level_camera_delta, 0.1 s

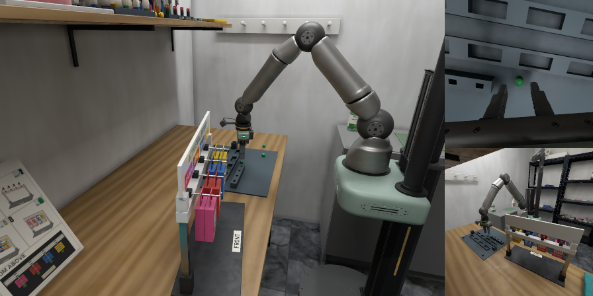R 93 518 1182, 0 100 0, 1 0 100, 36. Base. Camera 573, 0 38 92, 100 -1 0

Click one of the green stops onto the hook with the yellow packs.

R499525500
